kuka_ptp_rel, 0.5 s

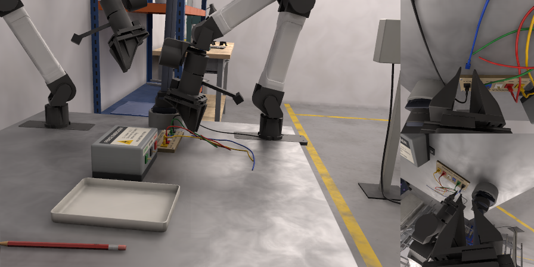R joints 117 -29 118 70 115 -15, 53 -107 1034, 23 47 -85, -74 -48 -47, 19. L joints 80 -12 137 43 85 -25, 102 91 884, -4 -23 -97, 96 -27 2, 24. Camera 1118 141 1168, -96 -3 -28, -5 100 4

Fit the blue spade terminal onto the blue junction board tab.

L: PTP_REL {A1 0.39, A2 1.73, A3 1.32, A4 -2.93, A5 -0.50, A6 0.45}
L: GRIP(0.0)
